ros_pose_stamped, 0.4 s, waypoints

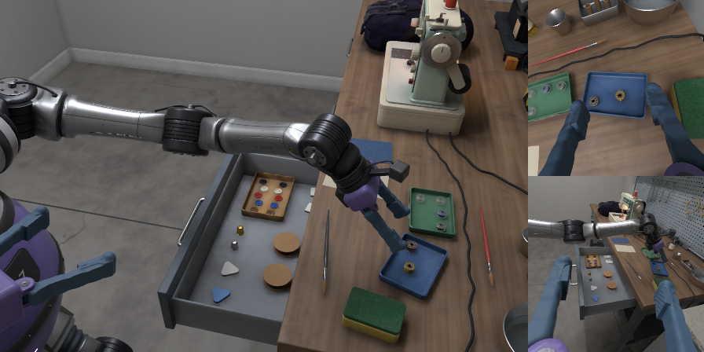R 398 -87 456, 33 92 -22, 93 -36 -7, 100. L 789 233 260, 67 -3 -74, -4 -100 0, 70. Camera 708 -410 874, -19 75 -64, 97 24 0
right_pose: {position: {x: 0.3983, y: -0.0875, z: 0.4561}, orientation: {x: -0.656, y: -0.426, z: -0.497, w: 0.376}}
right_gripper: {position: 0.1000}
left_pose: {position: {x: 0.7894, y: 0.2326, z: 0.2601}, orientation: {x: 0.932, y: -0.018, z: 0.362, w: 0.007}}
left_gripper: {position: 0.0696}

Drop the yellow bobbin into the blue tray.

right_pose: {position: {x: 0.3983, y: -0.0874, z: 0.4561}, orientation: {x: -0.657, y: -0.425, z: -0.497, w: 0.376}}
left_pose: {position: {x: 0.7735, y: 0.2340, z: 0.2805}, orientation: {x: 0.933, y: -0.018, z: 0.360, w: 0.009}}
left_gripper: {position: 0.0698}
